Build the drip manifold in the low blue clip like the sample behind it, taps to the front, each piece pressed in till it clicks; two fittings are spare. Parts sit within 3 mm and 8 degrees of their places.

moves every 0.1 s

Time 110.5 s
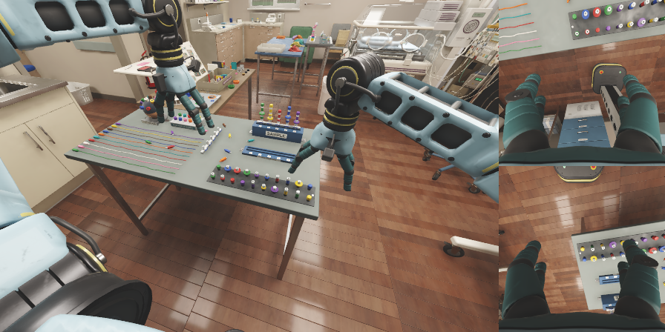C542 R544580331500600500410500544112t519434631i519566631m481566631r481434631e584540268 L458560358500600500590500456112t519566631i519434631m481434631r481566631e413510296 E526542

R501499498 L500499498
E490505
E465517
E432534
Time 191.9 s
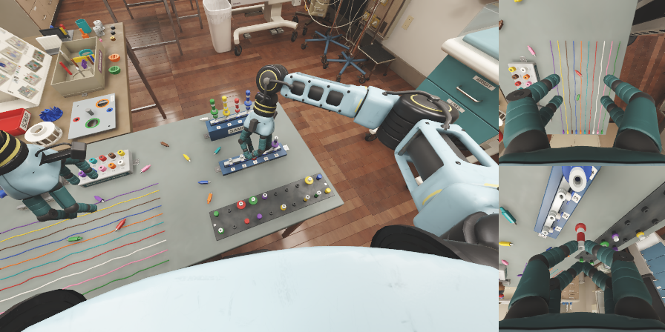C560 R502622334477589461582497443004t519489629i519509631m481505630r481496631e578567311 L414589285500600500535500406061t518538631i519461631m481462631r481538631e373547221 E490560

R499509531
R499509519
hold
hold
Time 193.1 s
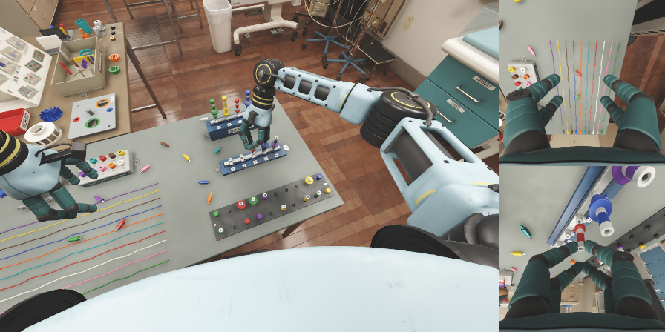C560 R502625342479590462583496444004t518489629i519509631m481505630r481496631e571567313 L414589285500600500535500406061t518538631i519461631m481462631r481538631e373547221 E490560

Ri501461470
Ri501461470
Ri501461470
R500501500499500500500i501461470
R500502500498500500500i501461470
R500504500i501461470
R501505500i501461470
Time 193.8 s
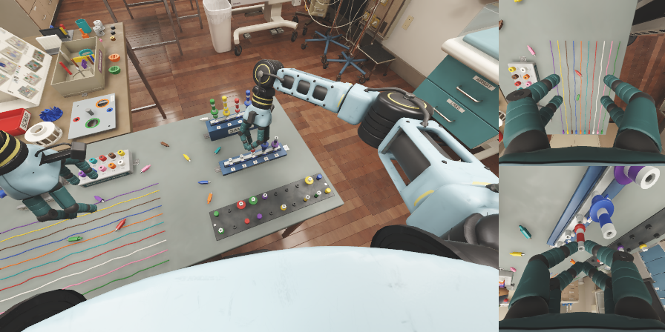C560 R502626343479589460583495444004t518489629i519509631m481505630r481496631e570567313 L414589285500600500535500406061t518538631i519461631m481462631r481538631e373547221 E490560

R501506499i501461470
R501508499
R501509498
R501512499
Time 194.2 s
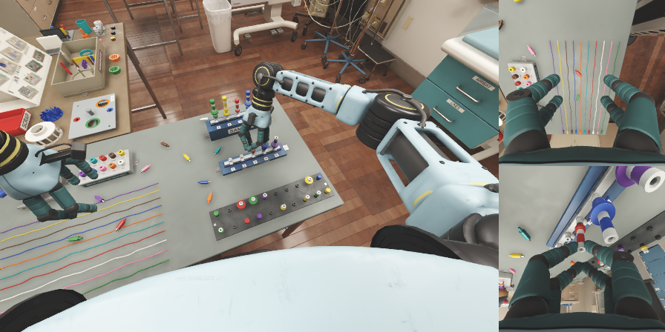C560 R501627343479589461583495444004t517489629i519509631m481505630r481496631e569568313 L414589285500600500535500406061t518538631i519461631m481462631r481538631e373547222 E490560

R501514499
R501514499
R501513499
R501508499
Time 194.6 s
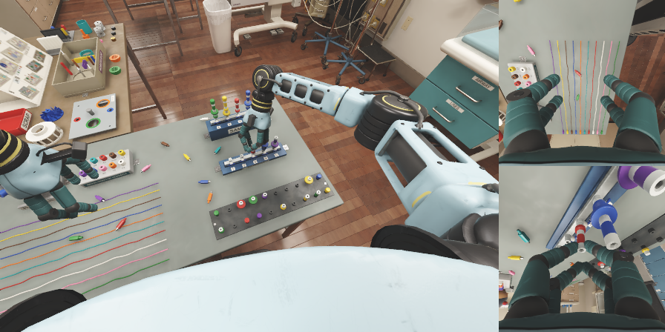C560 R501629344479590461583495444004t517490629i519509631m481505630r481496631e568569314 L414589285500600500535500406061t518538631i519461631m481462631r481538631e373547223 E490560

R501501499
R501499499
hold
hold
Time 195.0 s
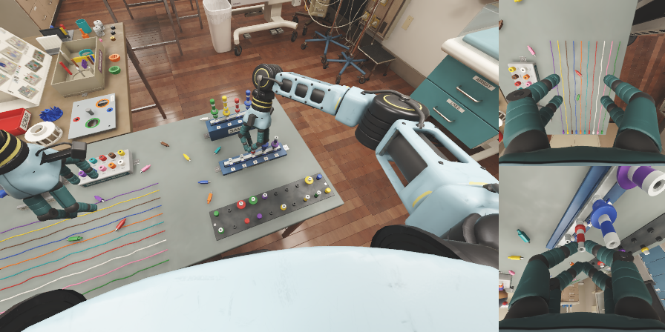C560 R502629343479589461583495444004t517489629i519509631m481505630r481496631e569569313 L414589285500600500535500406061t518538631i519461631m481462631r481538631e373547222 E490560

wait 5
R501499499t501513494i500478488m500480488r500522487
R501498499t500501500i500501500m500501500r500501500
R501496499t500498500i500502500m500502500r500498500
R501493498t500496500i500503500m500503500r500496500
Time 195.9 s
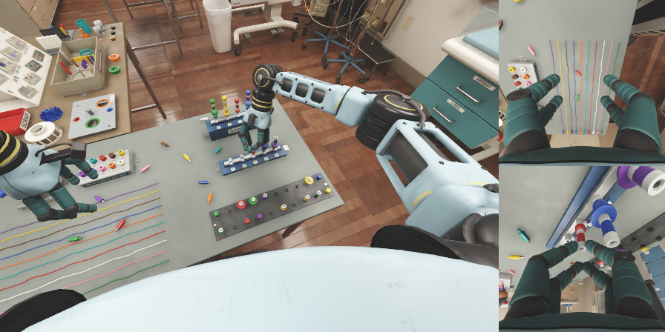C560 R502628343479589460583495444008t518488630i519512631m481508631r481494631e569568313 L414589285500600500535500406061t518538631i519461631m481462631r481538631e373547221 E490560

R501487496500499500500t500490501i500509500m500511500r500486500
R501482492500498500500t501489501i500510499m500512500r500486500
R500482477501497501500t501494501i500507500
R499485462501496501500t501500501
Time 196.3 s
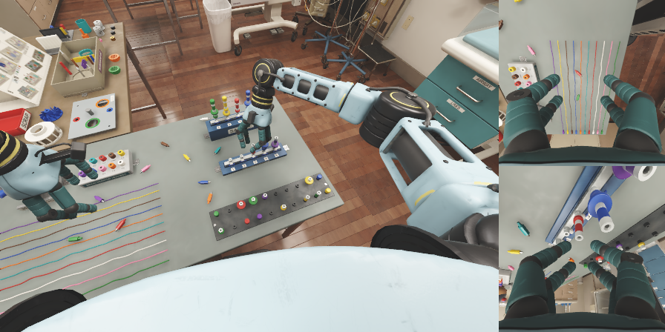C560 R501624340479589460584495446027t518477630i519521631m481518631r481481631e571567313 L414589285500600500535500406061t518538631i519461631m481462631r481538631e373547221 E490560

R497491446501495501500
R497496437500494501500
R496502432500494501500m500501500
R496505431500494501500
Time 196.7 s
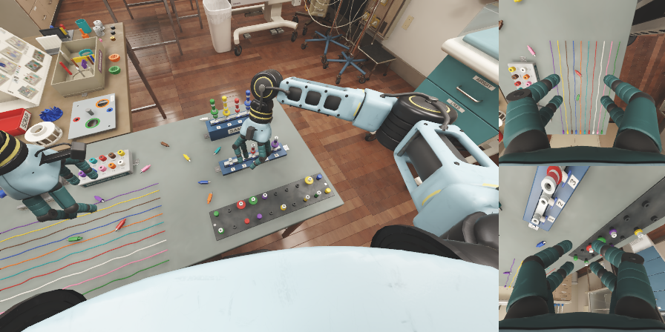C560 R500622322481590461587497451026t519479631i519521631m481520631r481479631e579568310 L414589285500600500535500406061t518538631i519461631m481462631r481538631e373547221 E490560

R496509431500494501500
R496512431500494502500
R496516431500494502500
R496520433500494502500
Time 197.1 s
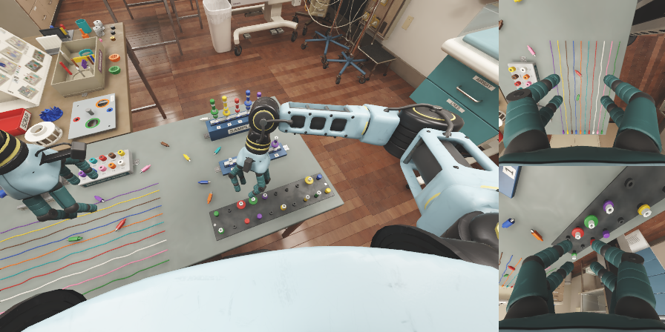C560 R498625301482590461590499456026t519479631i519521631m481521631r481479631e583571308 L414589285500600500535500406061t518538631i519461631m481462631r481538631e373547222 E490560

R497525439500494501500e498514495
R497529448500495501500
R498532463500496501500
R499533478500497501500
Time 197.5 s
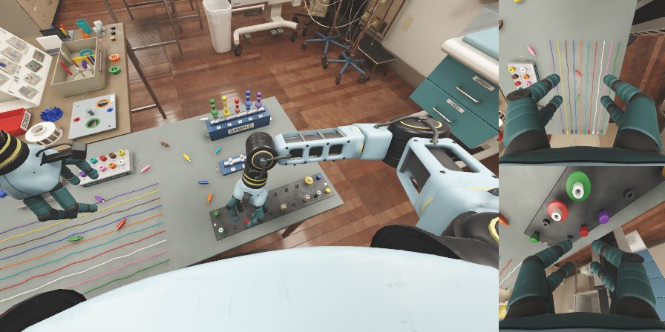C560 R497634284484590460592500462026t519479631i519521631m481521631r481479631e582576306 L414589285500600500535500406061t518538631i519461631m481462631r481538631e373547222 E490560

R501528489
R501521496
R502512498
R501506499
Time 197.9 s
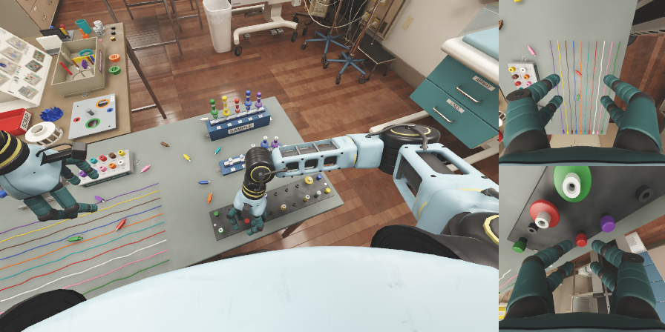C560 R497642281484590460593500463026t519479631i519521631m481521631r481479631e581580305 L414589285500600500535500406061t518538631i519461631m481462631r481538631e373547222 E490560

hold
hold
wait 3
R501501500t500505500i500495500m500496500r500505500
R500502500
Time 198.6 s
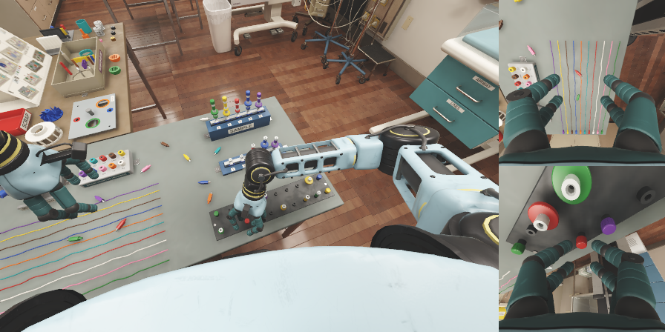C560 R497643281484590460593500463024t519480631i519521631m481520631r481480631e581580304 L414589285500600500535500406061t518538631i519461631m481462631r481538631e373547222 E490560

Rt500505500i500495500m500496500r500505500
Rt500505500i500495500m500496500r500505500
Rt500505500i500495500m500496500r500505500
Rt500506500i500495500m500496500r500505500
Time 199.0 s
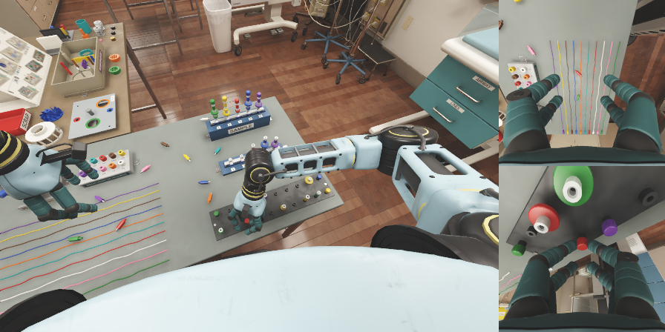C560 R497643281484590460593500463012t519487632i519515632m481515631r481486631e581580304 L414589285500600500535500406061t518538631i519461631m481462631r481538631e373547222 E490560

Rt500500499i500500499m500496501r500505500
Ri500500499m500496500r500505500
Rm500495500r500505500
Rm500495500r500505500
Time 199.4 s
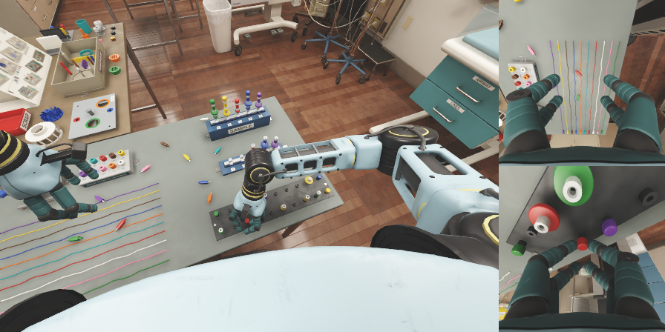C560 R497643281484590460593500463014t519486631i519516631m481511631r481492631e581580304 L414589285500600500535500406061t518538631i519461631m481462631r481538631e373547222 E490560

Rm500495500
Rt500499500m500495500
R501499500t500510496i500484493m500485492r500515491
Rt500520490i500469483m500471480r500530479
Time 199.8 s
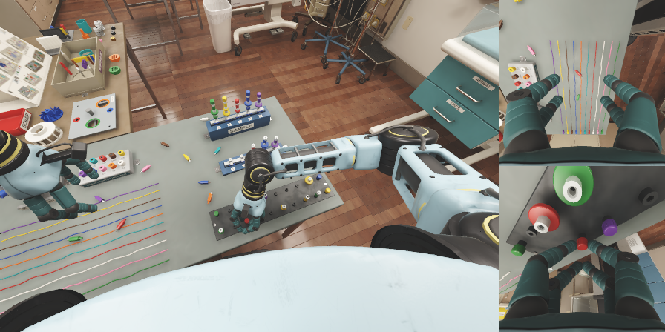C560 R497643281484590460593500463011t519487630i519514631m481506631r481495631e581580304 L414589285500600500535500406061t518538631i519461631m481462631r481538631e373547222 E490560

R501498500t500527484i500461473m500463469r500538468
R501496499t500525485m500464470
R501488499m500465471
R501479500t500524486
